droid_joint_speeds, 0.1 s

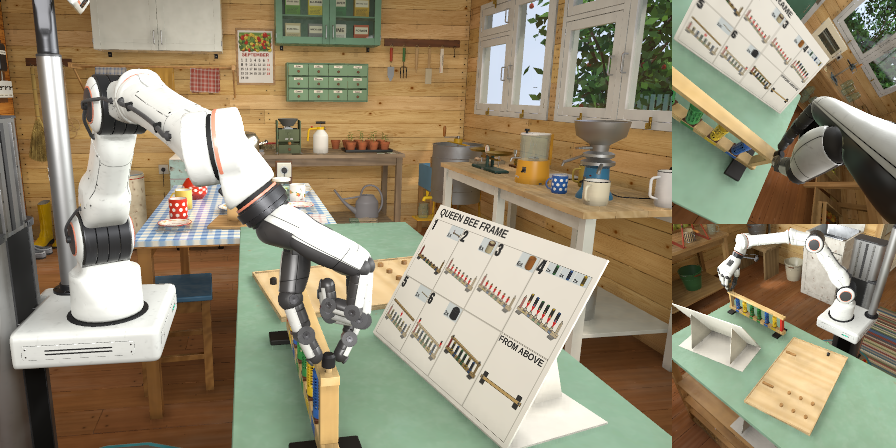R joints 63 31 70 16 69 -102, 480 -582 167, 0 -18 -98, 100 5 -1, 3, tips 22 48 176, 22 83 178, 9 62 97, -14 59 86, -30 57 78. Torso joints 397. Base. Camera 386 -1229 486, 15 96 -23, 99 -15 1

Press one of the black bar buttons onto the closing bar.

[0.00, 0.00, 0.01, 0.01, -0.01, 0.00, 1.00, 0.000, 0.000, 0.000, 0.000, 0.000, 0.000, 0.000, 0.000, 0.000, 0.000, 0.000, 0.000, 0.000, 0.000, 0.000, 0.000, 0.000, 0.000, 0.00]
